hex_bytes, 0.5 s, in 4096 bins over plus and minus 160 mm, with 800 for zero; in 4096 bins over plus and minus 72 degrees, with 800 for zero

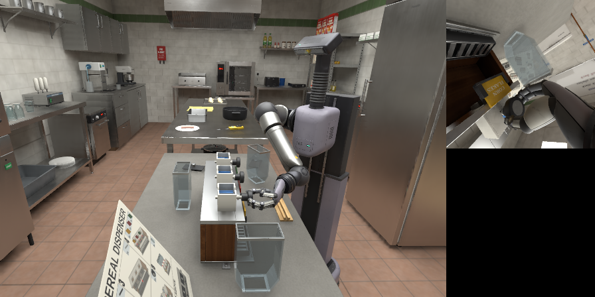R 92 387 663, -100 -1 -4, 4 17 -98, 33, tips 13 15 105, 20 61 105, 5 61 105, -8 36 47. Base. Camera 563, 1 33 94, 100 -2 0

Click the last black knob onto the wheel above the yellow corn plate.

800800877800800800C4F800800800800800800800800800800800800800800800
